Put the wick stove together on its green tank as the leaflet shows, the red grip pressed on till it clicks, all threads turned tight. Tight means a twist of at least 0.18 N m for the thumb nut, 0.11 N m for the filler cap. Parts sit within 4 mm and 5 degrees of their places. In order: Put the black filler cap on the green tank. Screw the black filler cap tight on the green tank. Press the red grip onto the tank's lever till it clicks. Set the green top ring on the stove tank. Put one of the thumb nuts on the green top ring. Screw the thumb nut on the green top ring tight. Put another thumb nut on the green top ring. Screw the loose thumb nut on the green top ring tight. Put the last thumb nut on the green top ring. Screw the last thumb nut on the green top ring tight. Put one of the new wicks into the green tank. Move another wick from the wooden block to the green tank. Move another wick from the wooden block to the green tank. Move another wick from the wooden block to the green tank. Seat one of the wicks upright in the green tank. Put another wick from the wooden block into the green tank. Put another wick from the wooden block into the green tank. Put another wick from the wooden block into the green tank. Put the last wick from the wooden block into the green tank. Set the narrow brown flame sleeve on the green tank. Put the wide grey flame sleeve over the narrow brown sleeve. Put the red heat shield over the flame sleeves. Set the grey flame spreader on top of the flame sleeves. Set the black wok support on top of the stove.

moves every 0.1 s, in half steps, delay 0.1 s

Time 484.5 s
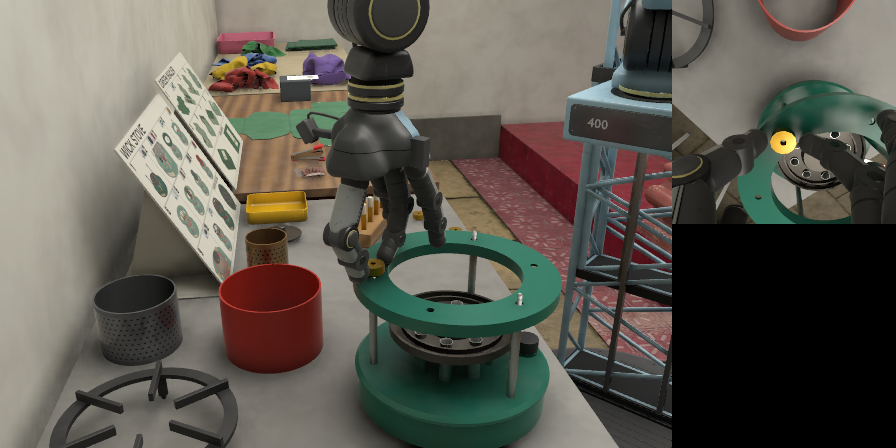C523 R507585428498600501559500581032t500471675i530602673m500526677r470602673e598453467

R500492500500414500500i500512491r500514490e472480538
R502494500500406500500i500512491r500511491
R502498500500406500500i500509493r500507494
R502502498500406500500r500504496
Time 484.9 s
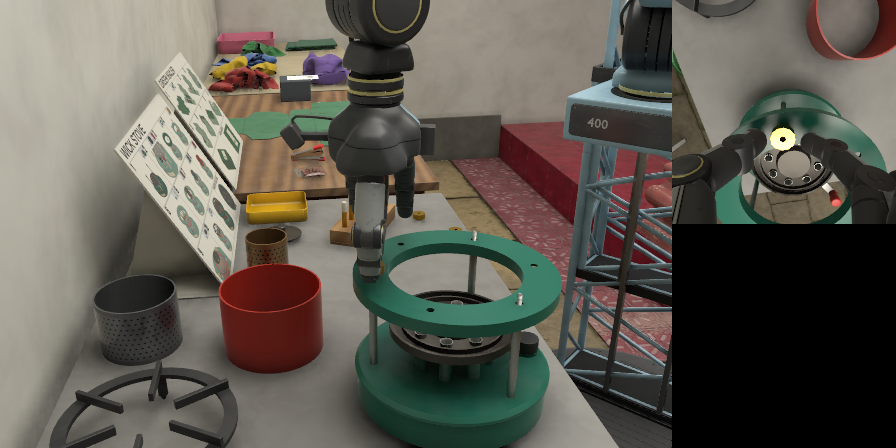C523 R508584428499600501507499600034t500470676i530620661m500527678r470620661e593449474

R502500500500408500500
R500498502500408500500
R500498500500408500500
R500500500500406500500r500501500
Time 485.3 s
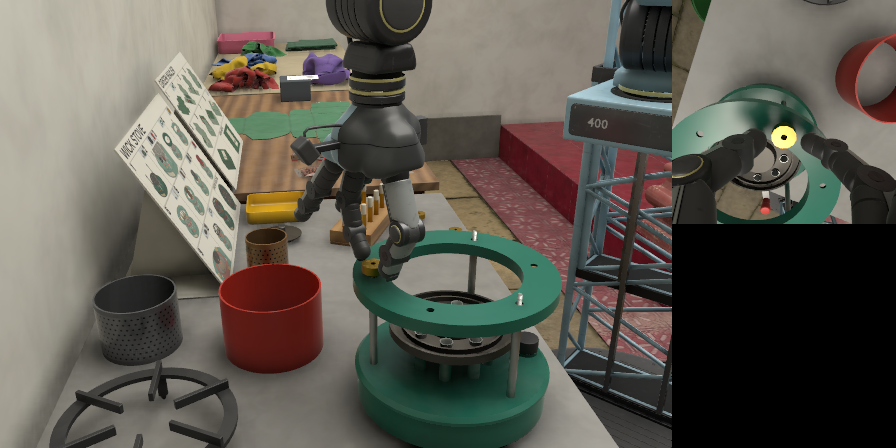C523 R508584428499600500443499582034t500470676i530625657m500528678r470624657e588447481

R500500502500406500500
R500500502500408500500
R500498500500408500500
R500498500500408500500
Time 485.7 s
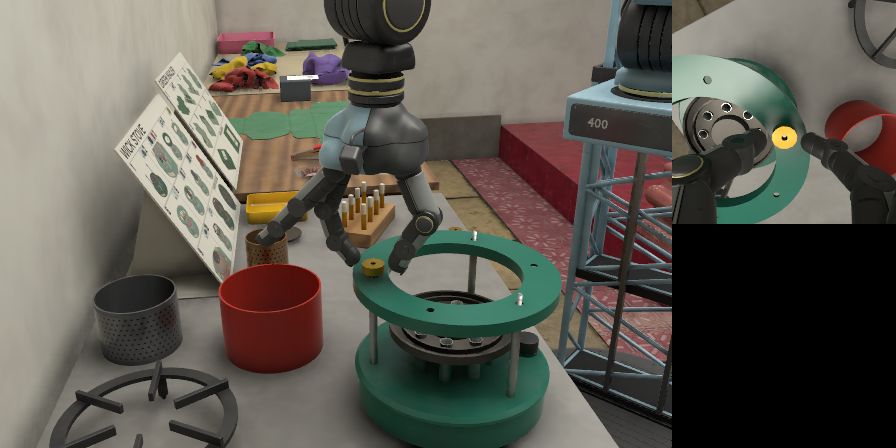C523 R508584428499600499404499529034t500470676i530625657m500528678r470625656e582446487

R500500502500406500500
R500502502498406500500
R500500500498408500500
R500500500500408500500
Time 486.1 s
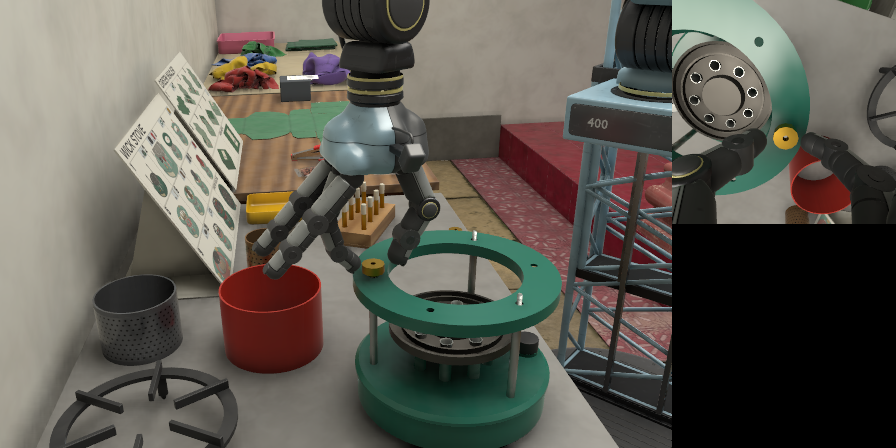C523 R508584428500600499407499462034t500470676i530625657m500528678r470625657e577446493

R500500500500408500500
R500500500500406500500e466508535
R500498502500406500500
R500500502500408500500
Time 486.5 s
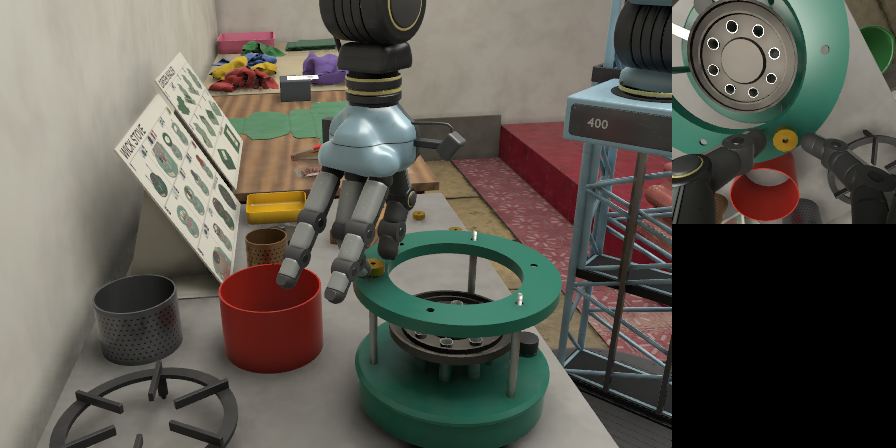C523 R508584428501600498451499413034t500470676i530625657m500528678r470625657e571447500

R500500498500408500500
R500500500500408502500
R500500500500408502500
R500500500500408500500
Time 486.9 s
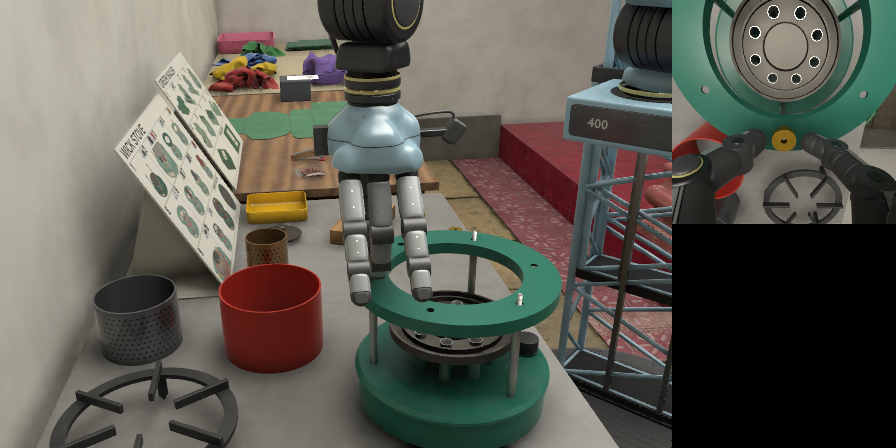C523 R508584428501600499516499401034t500470676i530625657m500528678r470625657e565449506

R500500500500406500500
R498502500500406500500
R500502500500408500500
R500504500500408500500
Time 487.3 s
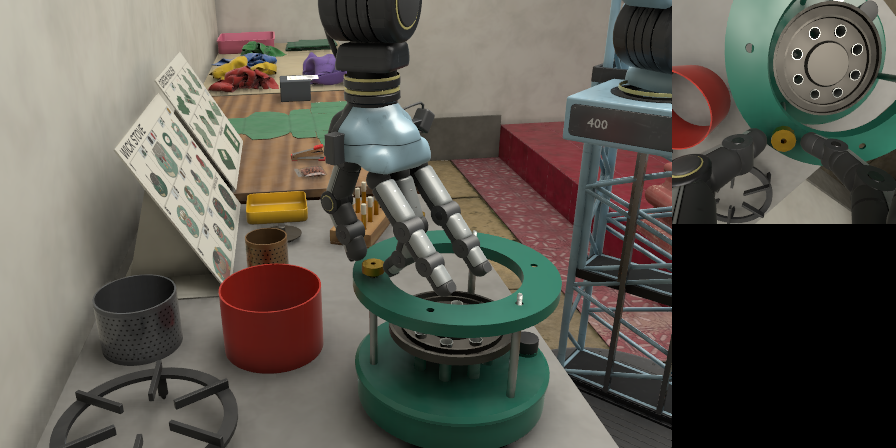C523 R508584428502600500574499433034t500470676i530625657m500528678r470625657e559452511

R500506500500406500500
R500508500500406500500e465526529
R498508500500414502500t500503500m500497500e468524527
R500506500500430502500t500505500m500495500
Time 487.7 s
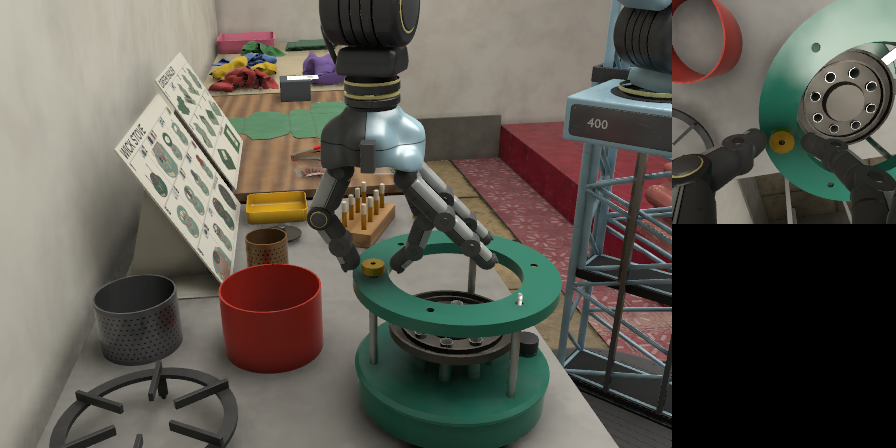C523 R508585428502600500600498494034t500470676i530625657m500528678r470625657e553456517

R502500500500450500500t500505500
R502500500500474500500t500505500m500495500
Rt500500499m500495500
Rt500502499m500498499
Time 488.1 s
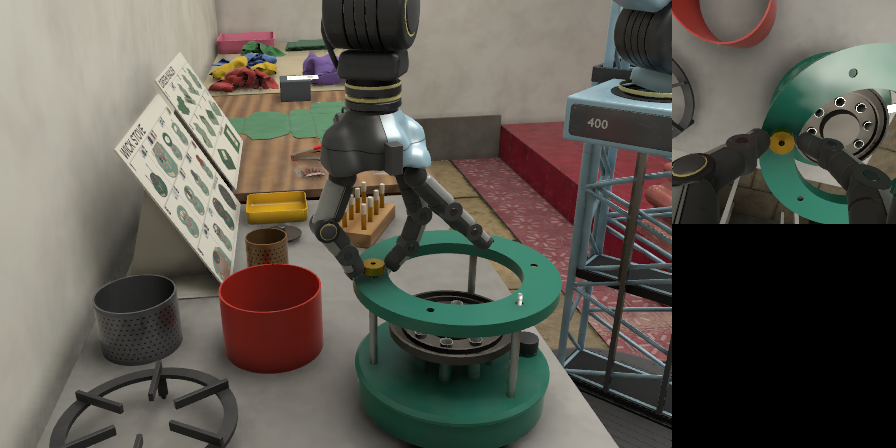C523 R508586428501600501595499532026t500474676i530625657m500523678r470625657e549459520

Rt500505498i500498502m500494497r500498502
Rt500510497i500494505m500489495r500494505
R500500500500502500500t500512496i500491508m500485494r500491508
R500498498500524500500i500492507m500486495r500492507
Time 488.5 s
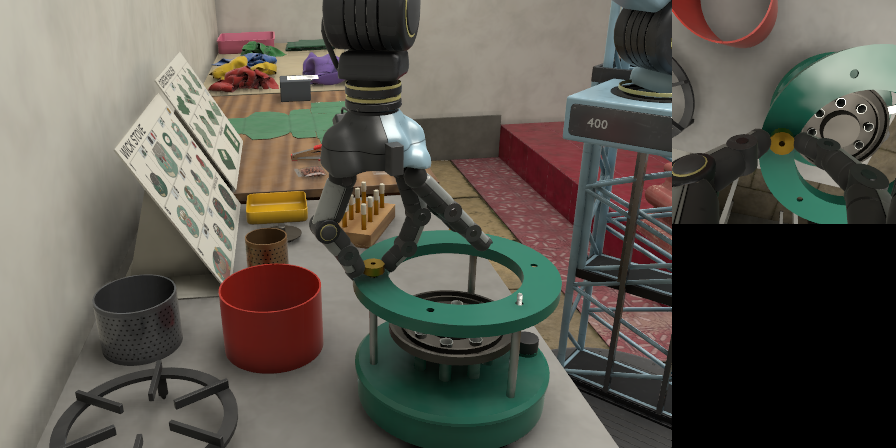C523 R508586428501600501595499532021t500475675i530622659m500519677r470623659e549459520

R500498498500552500500i500492506r500492506
R500498498500576500500i500492506r500492506
R500498498498590500500r500494504
R500498498498596500500i500498501
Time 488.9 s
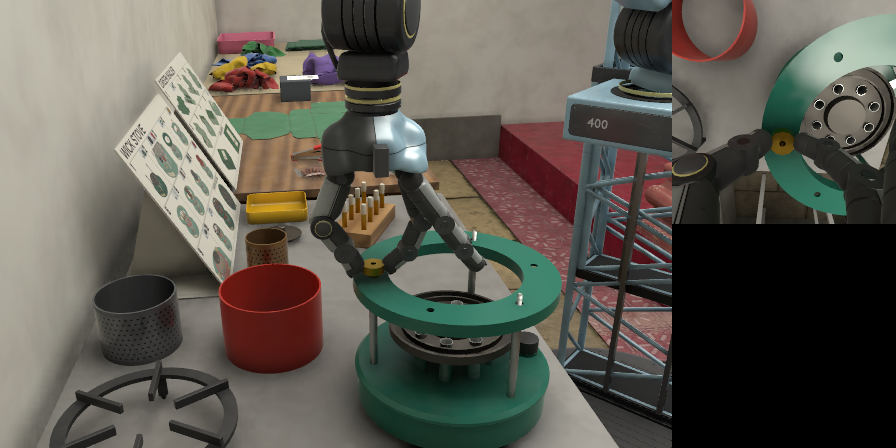C523 R508586428501600501600499500020t500476675i530610669m500519677r470610669e552457517

R500498500500596500500
R500498500500596500500
R500496500500596500500i500497502r500503498
R500496500500596500500i500495503
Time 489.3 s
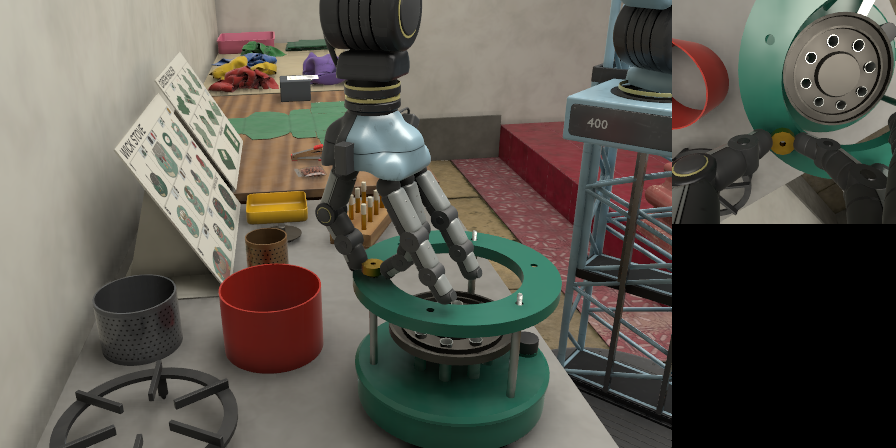C523 R508586428501600499577499437020t500476675i530608670m500519677r470604673e558453511

R500498500500596500500
R500496502500596500500
R500498502500596500500
R500498502500596500500
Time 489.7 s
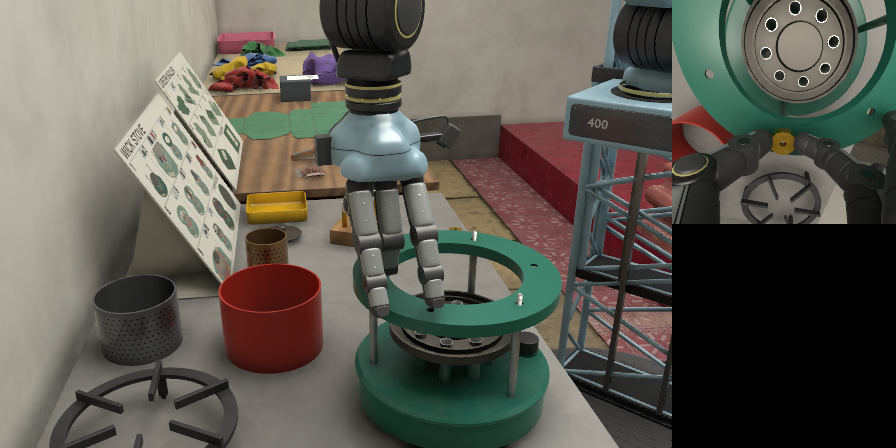C523 R508586428501600499519499402020t500476675i530603673m500520677r470604673e565450505

R500496502498596500500i500498501m500485494
R502498502498596500500
R502498502500596500500e526494476
R502498502500596498500
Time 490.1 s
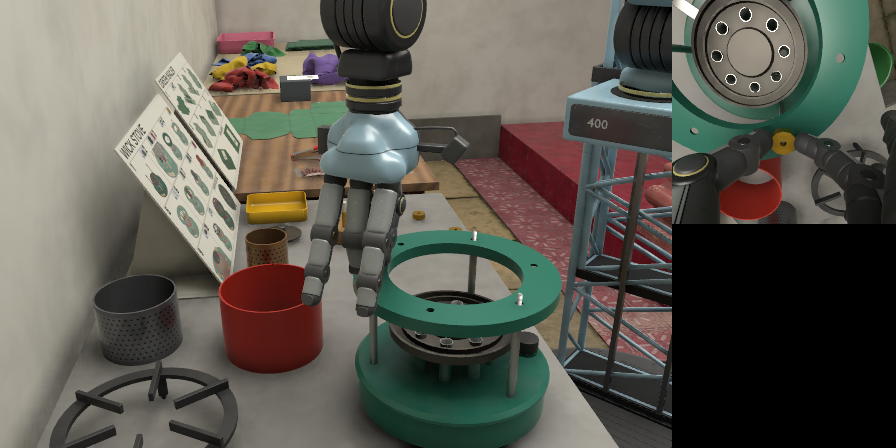C523 R508586428500600498452498412020t500477675i530602674m500520677r470604673e571448499

R500498502500596498500
R502496502500596500500
R502498502500596500500
R502498502500596500500
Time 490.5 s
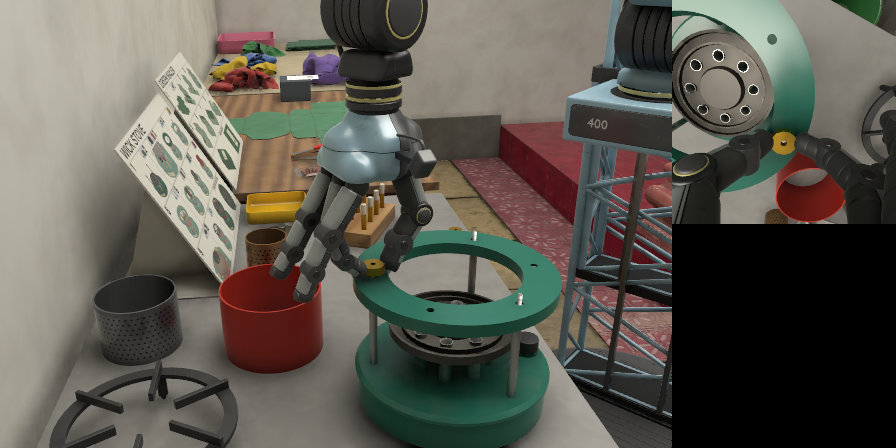C523 R508586428499600499407499464020t500477675i530601674m500520677r470604673e576447493

R502498502500596500500
R502498500500596500500
R502498500500596498500
R502498500500594498500
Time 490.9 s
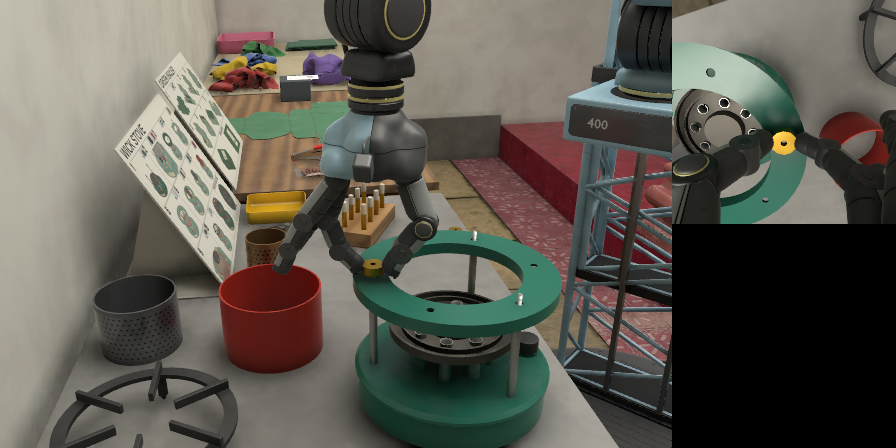C523 R507586428498600499405499532020t500477675i530601674m500520677r470604673e582447486

R502498500500594500500
R504498501500596500500
R504498501500596500500
R502498500500596498500
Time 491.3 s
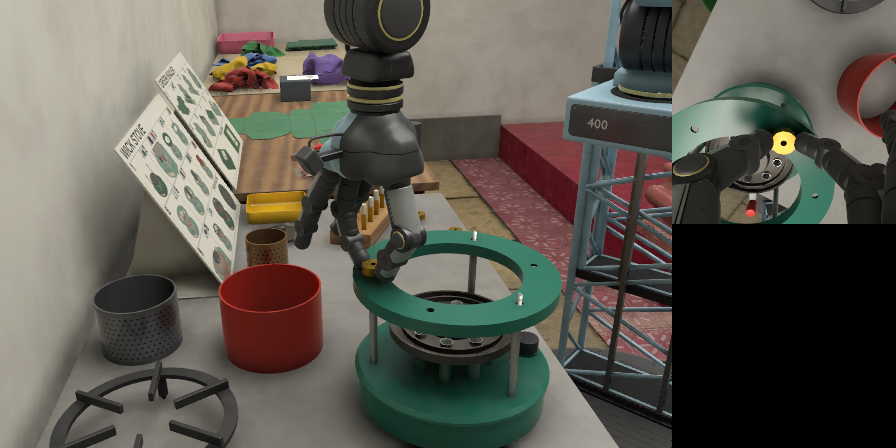C523 R507586428499600500447499585020t500477675i530601674m500520677r470604673e588449479

R502498498500596498500
R502498498500596500500
R504498499500596500500t500508498i500499500m500486495
R504498499500588500500t500503499m500494498r500501499
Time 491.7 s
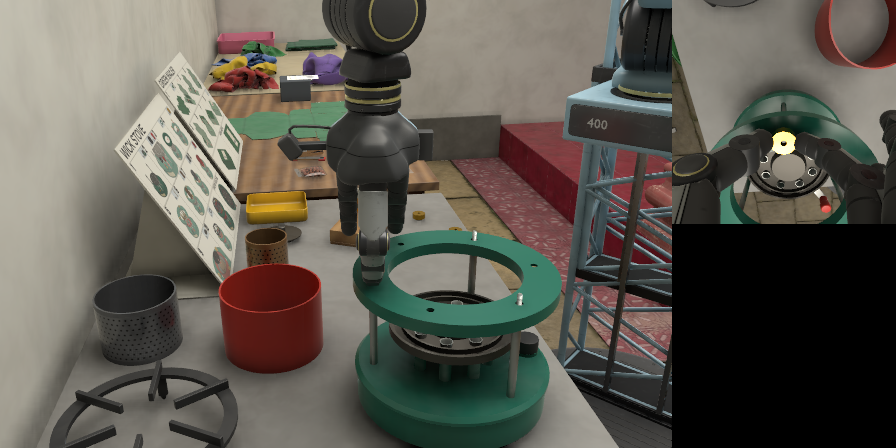C523 R507586428499600501513499599020t500477675i530601674m500520677r470604673e593451472

R502500498500576500500t500500499i500501500m500501500r500501500
R502500498500550500500t500500499i500501500
Rt500499500m500501500r500502499
R500500502500504500500t500499500
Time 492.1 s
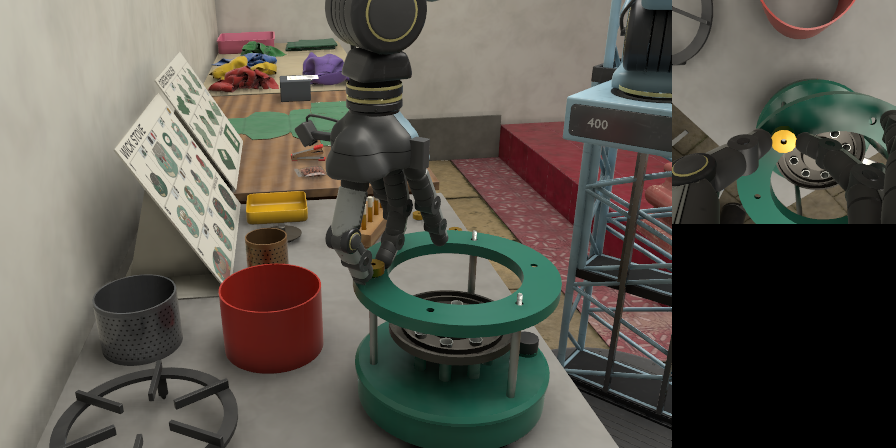C523 R508586428500600501562499578023t500476675i530602674m500522677r470604673e598454466

Rt500497500i500501499m500502500r500501500
R500500500t500495500m500504500r500501500
Rt500496500
R500498500500496500500i500511493m500503500r500509494
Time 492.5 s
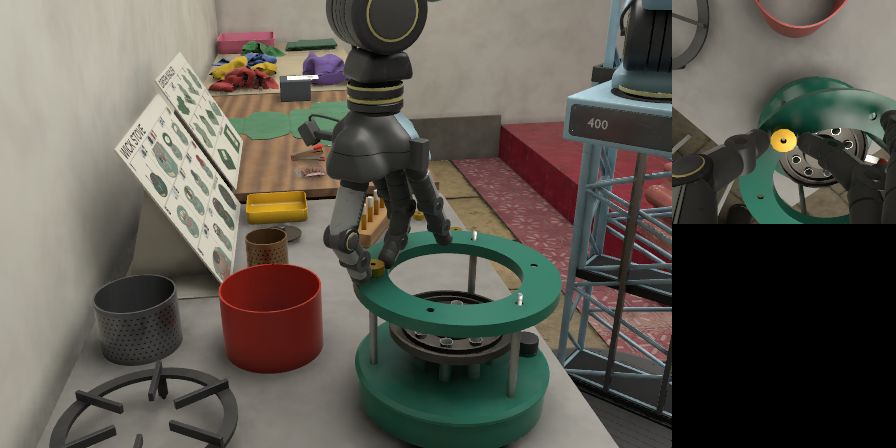C523 R508586428500600501564499577029t500472675i530602673m500525678r470605672e598454466

R500494502500482500500i500515490m500502500r500512492
R498492502500462500500i500515489r500515489
R498492502500434500500t500499501i500513490r500511491
R500492500500412500500i500509493
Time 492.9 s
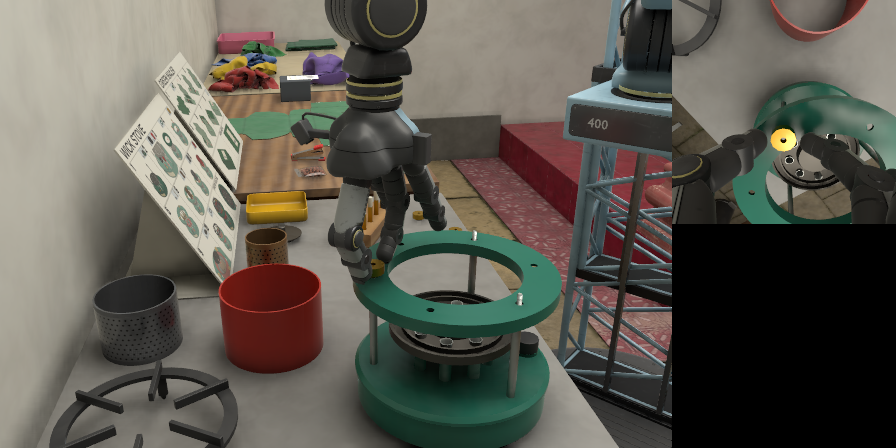C523 R508585428500600501548499588033t500471675i530617663m500527678r470618663e597453468

R500494502500402500500r500505496
R500496502500400500500i500502498m500501500
R500500502500400500500
R500498500500400500500i500501499r500501499
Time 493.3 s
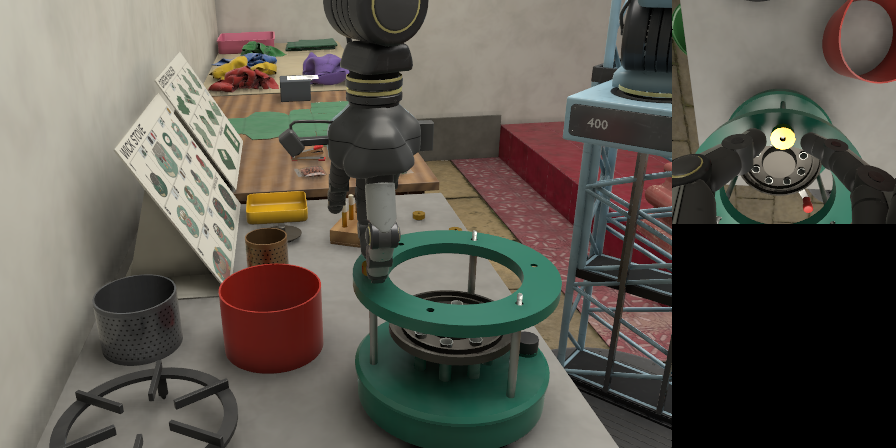C523 R507584428499600501480499598035t500470676i530623658m500528678r470623658e592450475

R502498502500402500500i500504497r500502498e469486542
R500500502500402500500
R500500502498402500500i500502498
R500498500498400500500
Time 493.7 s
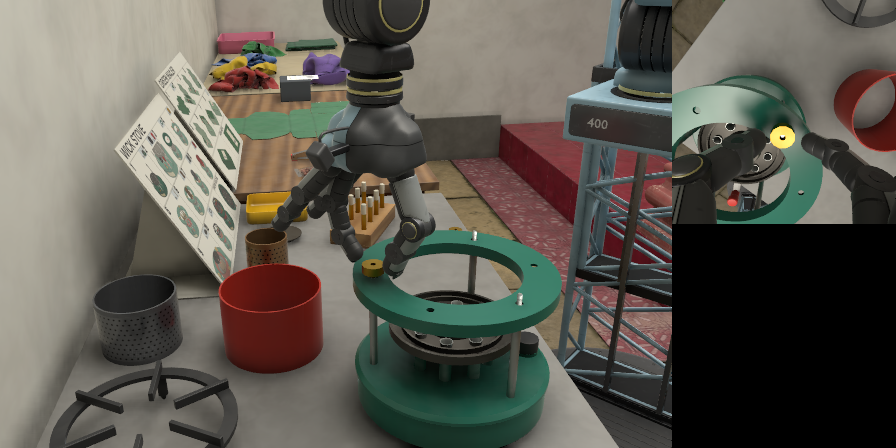C523 R507584428499600500421499561035t500470676i530625657m500528678r470623659e586447482

R502498500500400500500
R500500500500402500500r500503497
R500502500500402500500
R500500502498402500500
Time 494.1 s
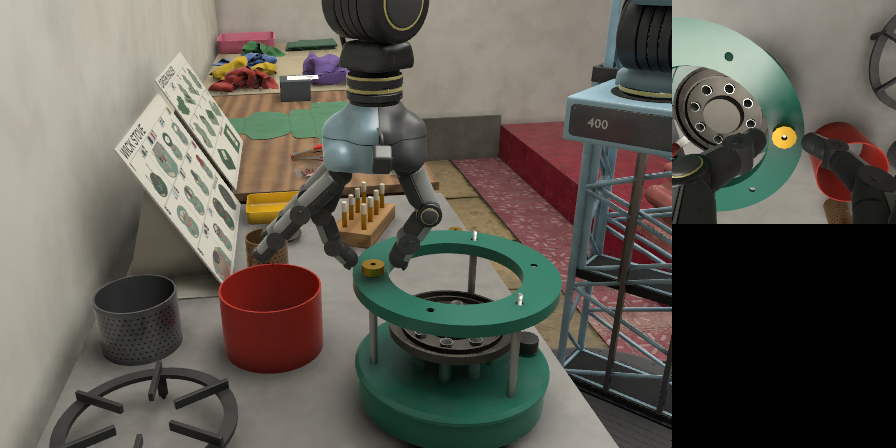C523 R507584428499600499400499494035t500470676i530625657m500528678r470623659e580446489

R500498502498402500500
R500498500500402500500
R500500500500400500500
R500502500500400500500
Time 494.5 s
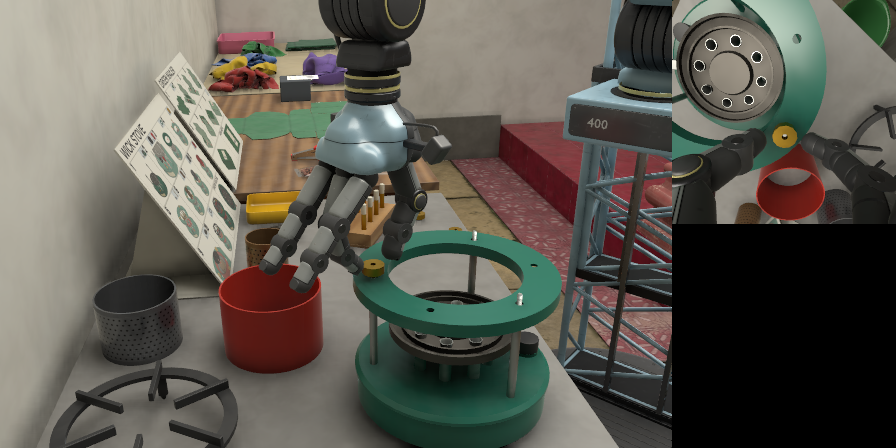C523 R508584428500600499429499430035t500470676i530625657m500528678r470622659e574446496

R500500502500402500500
R500500500500402502500
R500500498500402502500
R500500500500400500500
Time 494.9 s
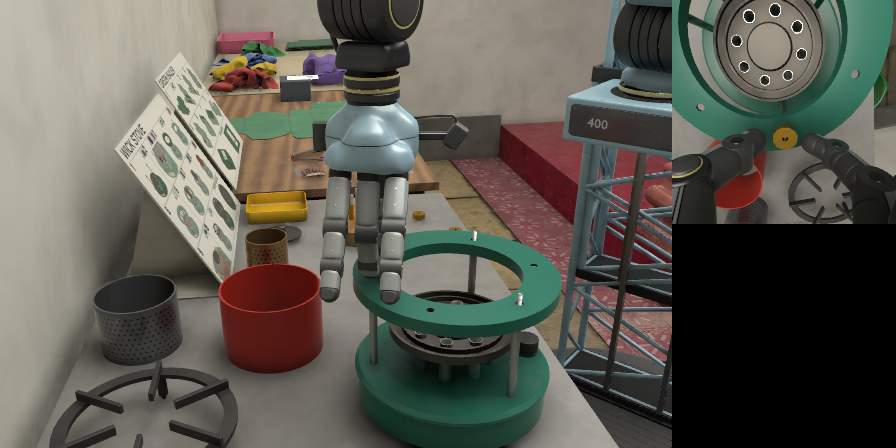C523 R508584428501600499492499400035t500470676i530625657m500528678r470622659e568448502

R500500500500400500500e462516535
R500500500500402500500
R500500500500402500500
R500502498500402500500
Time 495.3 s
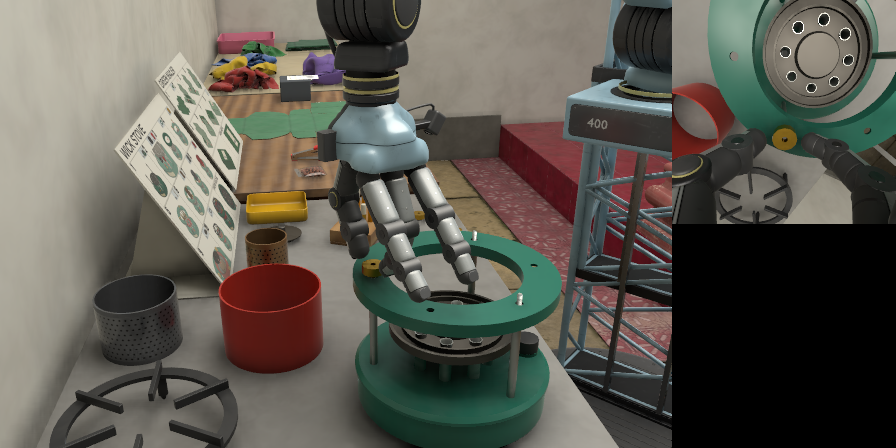C523 R508584428501600499560499420035t500470676i530625657m500528678r470622659e561450509

R500504498500402500500
R498506500500402500500
R500510500500402500500
R500510500500404500500t500503500m500499501r500502498
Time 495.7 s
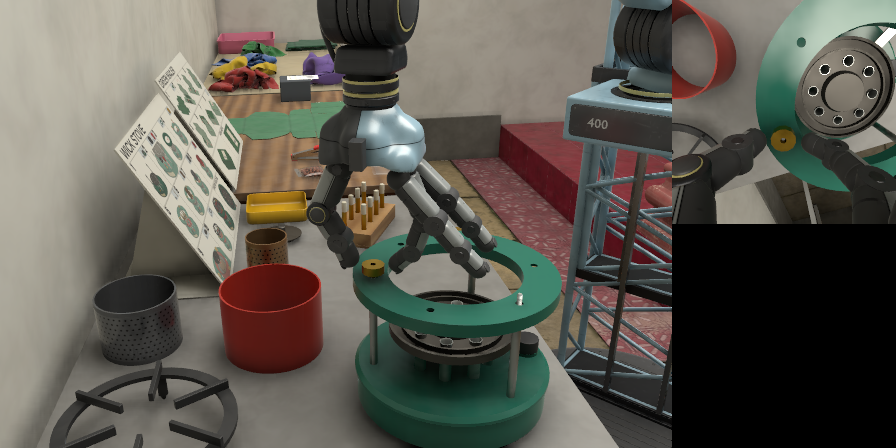C523 R508585428502600500595498470035t500470676i530625657m500528678r470622659e555454514

R500506500500420500500t500505500m500495501
R500502500500442500500t500505500m500492500
R500500498498468500500t500505500m500494500r500503497
R500500500t500505500m500494500
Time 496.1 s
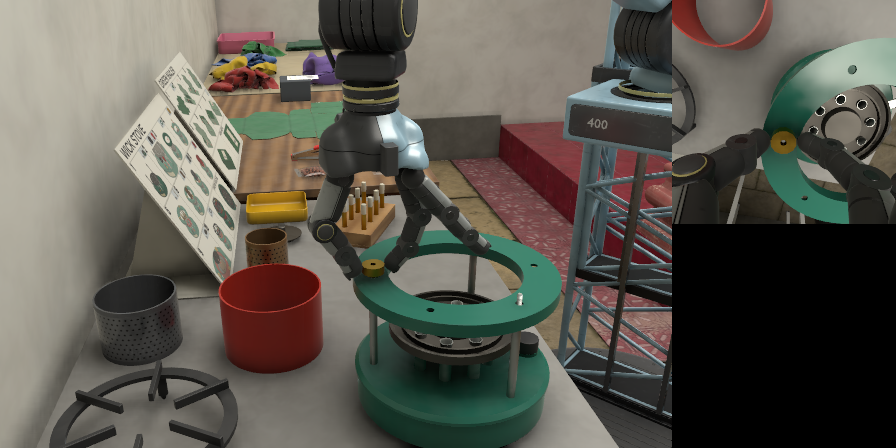C523 R508586428501600501595498530026t500474676i530625657m500523678r470621660e550458518

Rt500502499i500499501m500497499r500503497
Rt500506498i500495504m500490496r500501499
R500500500500508500500t500510496i500493506m500484493r500497502
R502500500500532502500t500511496i500493506m500483493r500494505
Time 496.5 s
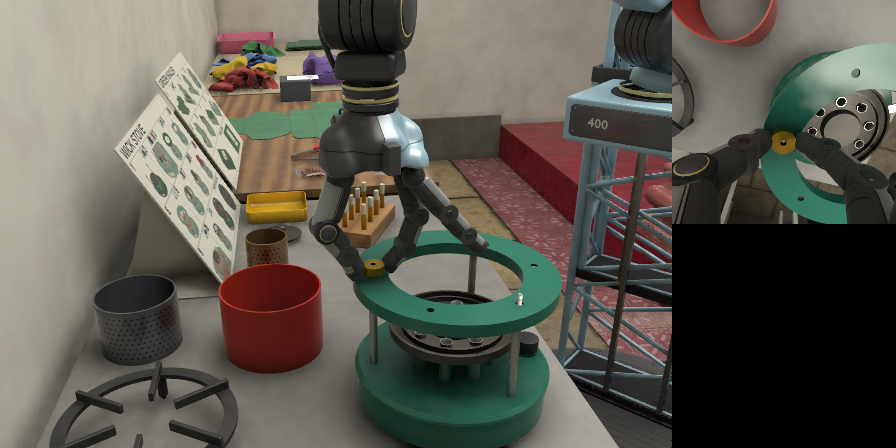C523 R508586428502600500595498532022t500476676i530624658m500521678r470620661e549459519

R502498500500560502500t500511496i500492506m500483494r500493505
R502498500502582500500i500492506r500495504
R502498500500592500500t500511496i500492506r500496503
R502498500500596500500i500492505r500495504e526482474
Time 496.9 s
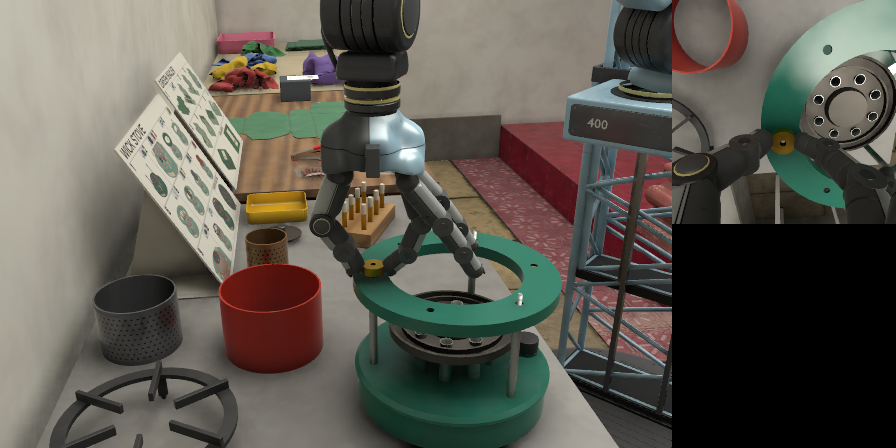C523 R508586428501600500599499486020t500477675i530613666m500520678r470611668e553456516

R502496500500596500500i500492505r500497502
R502498500500596500500i500492505
R502496500500596500500i500492504r500499500
R502496500500596498500
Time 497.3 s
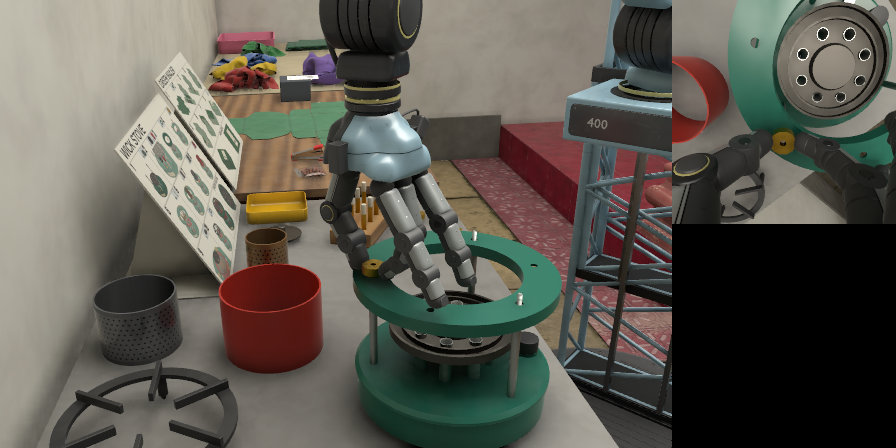C523 R508586428501600500568499426020t500477675i530604672m500519678r470608671e559452510

R500498502500596498500i500496502r500498501
R502498502500596500500i500495502r500495503
R502498502500596500500
R502496502500596500500
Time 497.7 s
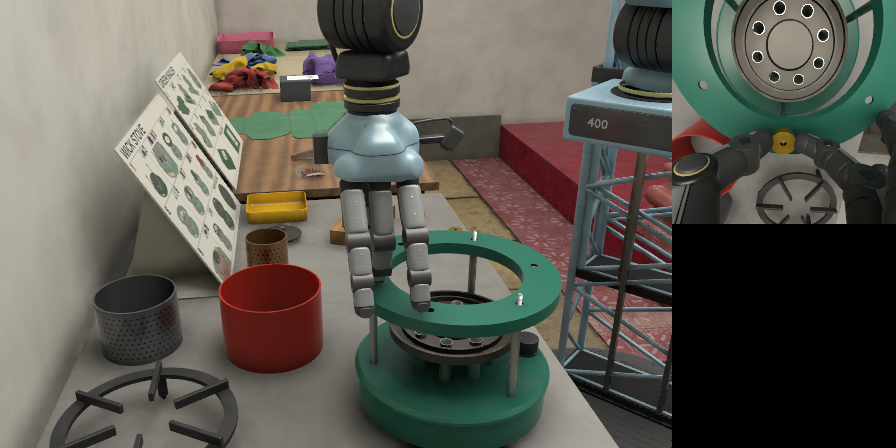C523 R508586428501600499505499400020t500477675i530597675m500520678r470604672e565450504

R502498502500596500500
R502498502500596500500
R502498502500596498500
R502498502500596498500
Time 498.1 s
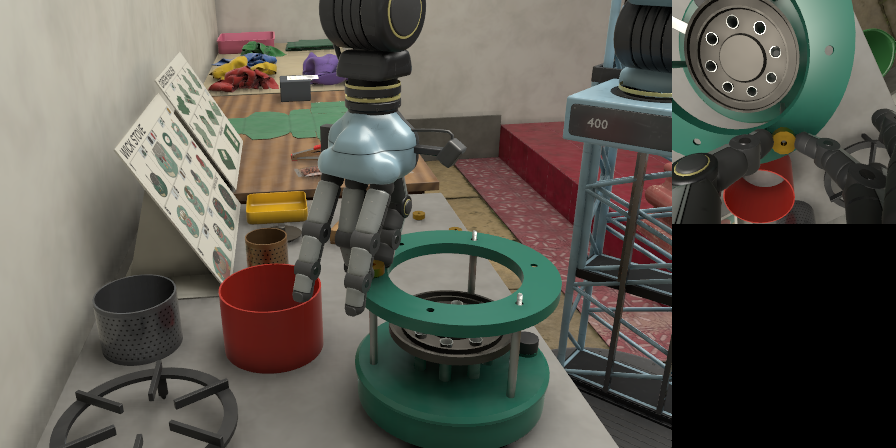C523 R508586428500600498440499420020t500477675i530595676m500520678r470602674e571448498

R502498502500596500500
R504498503500596500500
R504498503500596500500
R502498502500596498500
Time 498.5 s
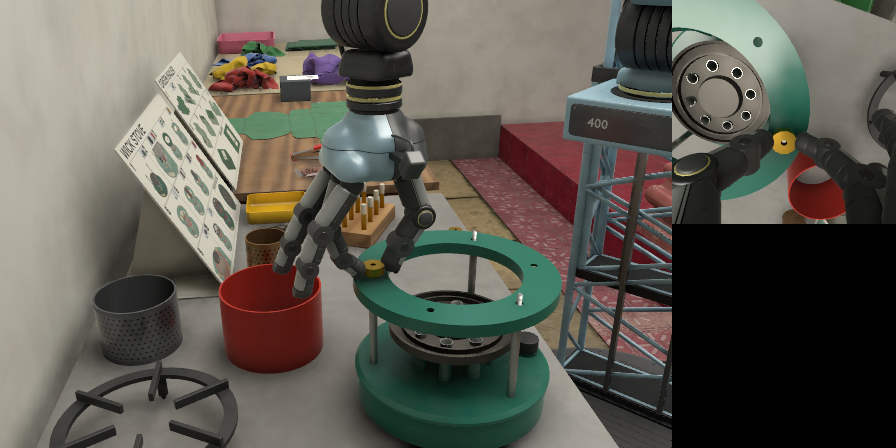C523 R508586428499600498403499477020t500477675i530595676m500520678r470602674e577447492

R502498500500596498500e524502473
R502498500500596498500
R504498503500596500500
R504498501500596500500
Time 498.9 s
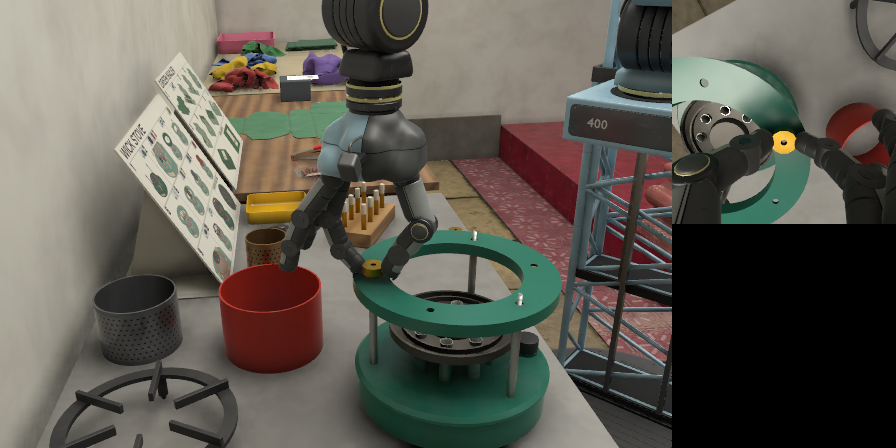C523 R507586428499600499410500544020t500477675i530595676m500520678r470602674e582447486

R504498501500596500500
R502498500500596498500
R502498500500596498500
R502500500500596500500
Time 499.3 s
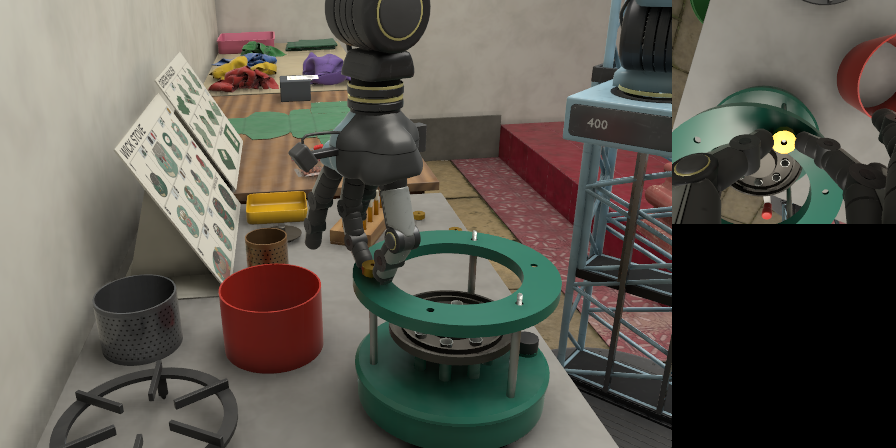C523 R507586428499600500459500591020t500477675i530595676m500520678r470602674e588449479

R504500501500596500500
R504500501500596500500
R502500500500594498500t500507498m500487495r500499500
R504500499500586498500t500502499m500496499
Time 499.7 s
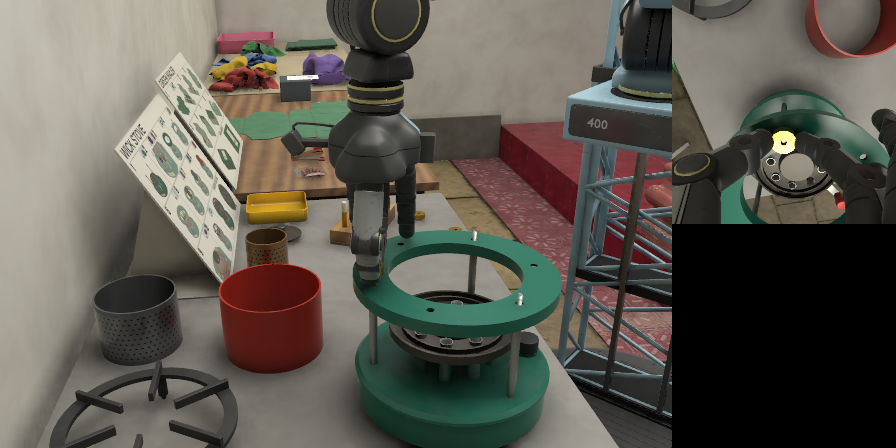C523 R507586428498600500527500596020t500477675i530595676m500520678r470602674e594451471

R502500498500570500500t500500499m500501500r500501500
R502500498500540500500t500499500
R502500500m500501500
Rt500499500m500501500r500499500
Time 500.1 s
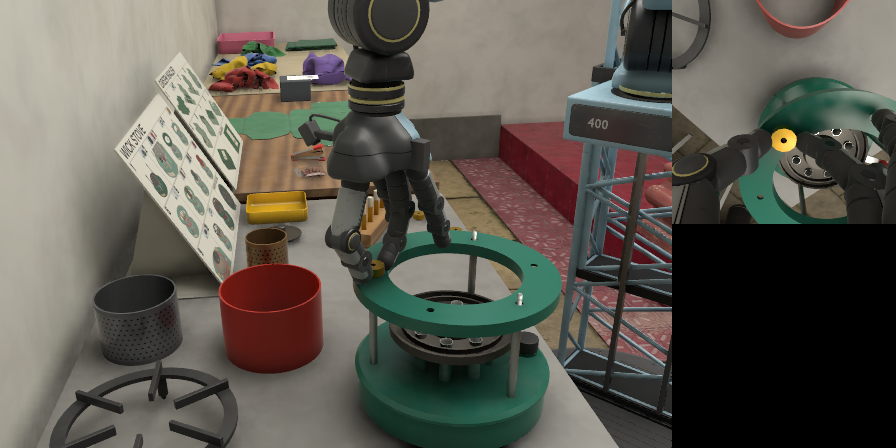C523 R508586428499600501564500577024t500476675i530595676m500522678r470603674e598454466

Rt500497500m500503500
Rt500493500i500511494m500506500r500508494
Ri500517491r500514491
Rt500497500i500517490r500516489
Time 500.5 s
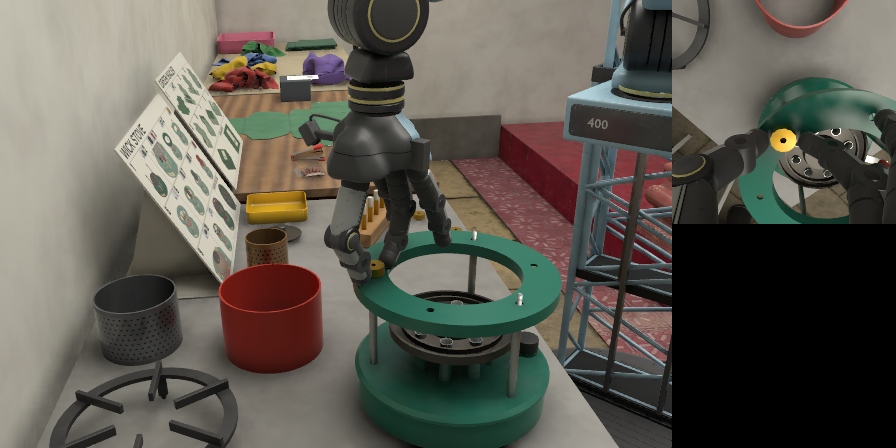C523 R508586428499600501563500577032t500471676i530600674m500526678r470605671e598454466

R500498500500494500500i500516490r500514489
R500494500500480500500i500513490r500510492
R500492502500458500500i500510492r500507494
R497492504500430500500i500505496
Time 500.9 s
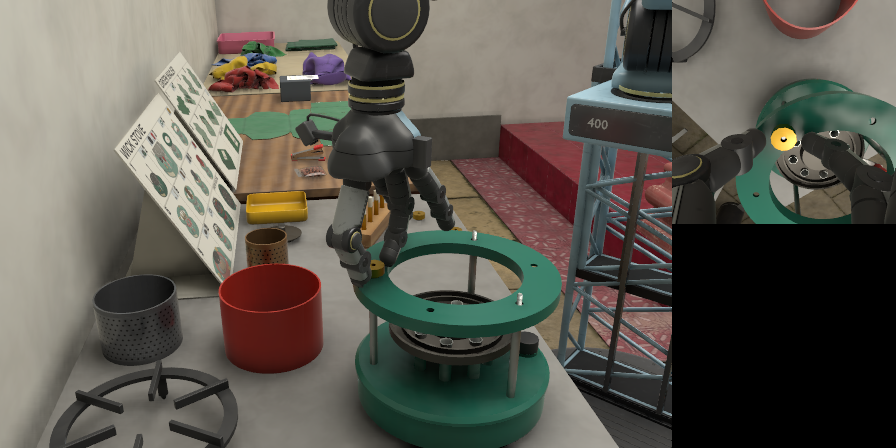C523 R508585428499600501556500583036t500469676i530620661m500528679r470622659e598453467

R500494502500408500500i500503497
R500494502500400500500i500505496
R500496500500400500500
R500498502500402500500
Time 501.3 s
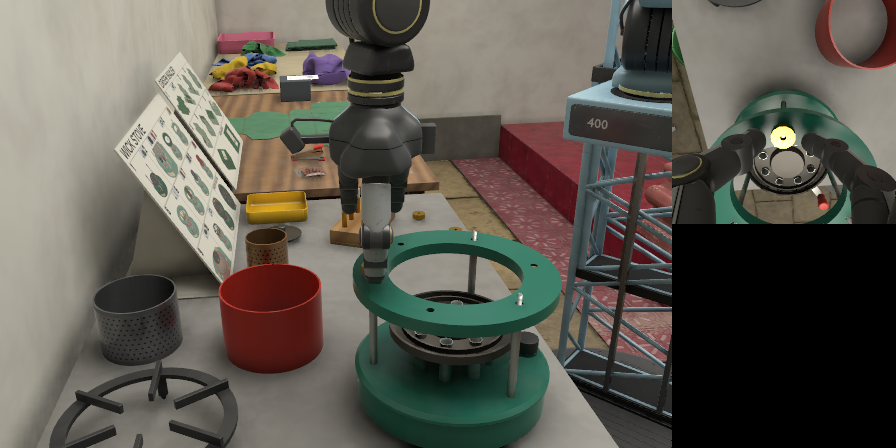C523 R508584428499600500494500600036t500469676i530623658m500528679r470624657e594450473

R500498500500402500500
R500498502500402502500
R500500500500402502500
R500500502500402500500
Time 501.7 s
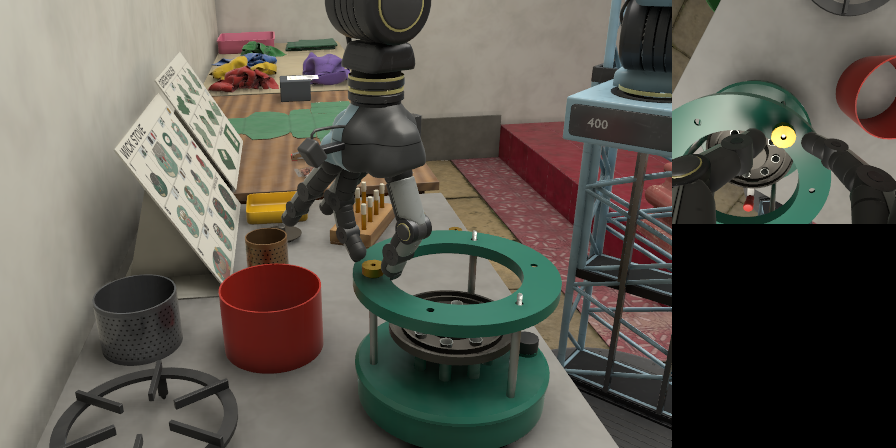C523 R508584428498600500430499572036t500469676i530625657m500528679r470624657e588448480

R500498502500402500500e465492541
R500498502500402500500
R500500500500402500500
R500500498500400500500
